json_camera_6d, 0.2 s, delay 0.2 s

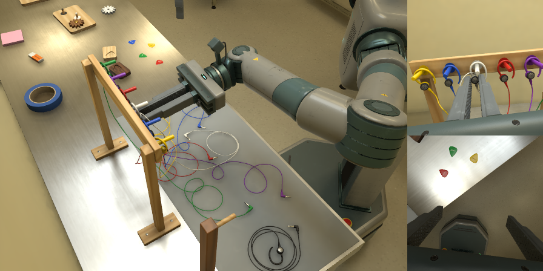R -63 -450 1284, -1 66 76, 21 -74 64, 128. L -125 -43 797, -84 47 -28, -54 -67 51, 15. Camera 847, 1 -66 -75
{"right": {"position": [-0.063, -0.450, 1.284], "rotation": [-0.977, -0.166, 0.136, 0.214, -0.737, 0.641], "gripper": 0.128}, "left": {"position": [-0.125, -0.043, 0.797], "rotation": [-0.055, -0.576, -0.815, -0.544, -0.668, 0.509], "gripper": 0.015}}

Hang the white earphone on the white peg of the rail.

{"right": {"position": [-0.063, -0.450, 1.284], "rotation": [-0.977, -0.167, 0.135, 0.214, -0.736, 0.642], "gripper": 0.128}, "left": {"position": [-0.126, -0.041, 0.798], "rotation": [-0.055, -0.576, -0.816, -0.543, -0.668, 0.509], "gripper": 0.033}}
